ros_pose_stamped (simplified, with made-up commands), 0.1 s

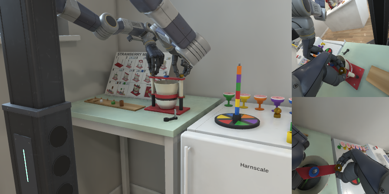R 570 -129 1037, 0 0 -100, 82 -58 0, 19, tips 14 30 124, 23 64 126, 6 63 125, -10 42 56, -22 42 51. L 574 27 1037, 0 0 -100, 58 82 0, 19, tips 16 -29 124, 24 -63 126, 6 -63 125, -10 -43 56, -22 -42 51. Base. Camera -564 -655 1218, 82 53 -23, 53 -85 -3
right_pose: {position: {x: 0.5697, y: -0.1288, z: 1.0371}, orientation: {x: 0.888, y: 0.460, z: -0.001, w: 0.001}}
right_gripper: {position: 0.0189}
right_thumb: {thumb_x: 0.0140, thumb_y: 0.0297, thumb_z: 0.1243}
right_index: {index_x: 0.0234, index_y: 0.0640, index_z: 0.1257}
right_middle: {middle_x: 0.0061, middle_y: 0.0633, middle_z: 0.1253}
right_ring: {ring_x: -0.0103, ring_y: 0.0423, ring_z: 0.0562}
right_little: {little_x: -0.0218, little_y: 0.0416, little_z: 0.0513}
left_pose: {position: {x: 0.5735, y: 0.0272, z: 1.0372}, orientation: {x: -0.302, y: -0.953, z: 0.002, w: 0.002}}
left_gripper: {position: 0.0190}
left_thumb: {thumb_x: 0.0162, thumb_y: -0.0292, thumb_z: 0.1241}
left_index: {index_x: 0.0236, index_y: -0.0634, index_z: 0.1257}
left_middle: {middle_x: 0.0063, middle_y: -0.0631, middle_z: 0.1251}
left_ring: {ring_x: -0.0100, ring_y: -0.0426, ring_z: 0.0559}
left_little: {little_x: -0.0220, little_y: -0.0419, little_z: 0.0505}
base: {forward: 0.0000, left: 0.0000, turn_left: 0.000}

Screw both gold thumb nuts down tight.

right_pose: {position: {x: 0.5698, y: -0.1285, z: 1.0373}, orientation: {x: 0.863, y: 0.506, z: -0.001, w: 0.000}}
right_gripper: {position: 0.0175}
right_thumb: {thumb_x: 0.0140, thumb_y: 0.0287, thumb_z: 0.1243}
right_index: {index_x: 0.0234, index_y: 0.0650, index_z: 0.1257}
right_middle: {middle_x: 0.0061, middle_y: 0.0643, middle_z: 0.1253}
right_ring: {ring_x: -0.0103, ring_y: 0.0413, ring_z: 0.0562}
right_little: {little_x: -0.0211, little_y: 0.0407, little_z: 0.0518}
left_pose: {position: {x: 0.5736, y: 0.0271, z: 1.0372}, orientation: {x: -0.251, y: -0.968, z: 0.002, w: 0.003}}
left_gripper: {position: 0.0179}
left_thumb: {thumb_x: 0.0162, thumb_y: -0.0282, thumb_z: 0.1241}
left_index: {index_x: 0.0236, index_y: -0.0644, index_z: 0.1257}
left_middle: {middle_x: 0.0063, middle_y: -0.0641, middle_z: 0.1251}
left_ring: {ring_x: -0.0101, ring_y: -0.0428, ring_z: 0.0558}
left_little: {little_x: -0.0216, little_y: -0.0419, little_z: 0.0504}
base: {forward: 0.0002, left: 0.0000, turn_left: 0.000}
